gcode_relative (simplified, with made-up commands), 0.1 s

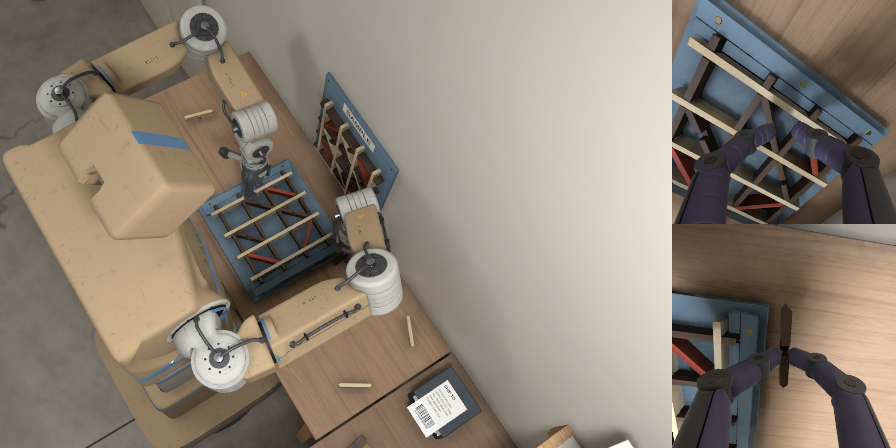R 412 -152 927, -1 0 -100, 8 -100 0, 2, tips 0 -9 145, 0 9 146. L 321 105 937, -1 -4 -100, 80 60 -3, 14, tips 0 15 146, 0 -15 147. Base. Camera -19 -474 2444, 28 25 -93, 83 -55 10

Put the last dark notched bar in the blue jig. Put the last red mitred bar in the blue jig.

T1 G91 G1 X-6.0 Y6.8 Z3.5 A0.1 B0.4 C-3.0 S0.0
T2 G91 G1 X9.4 Y14.9 Z4.9 A-0.1 B-0.4 C-4.2 S14.3
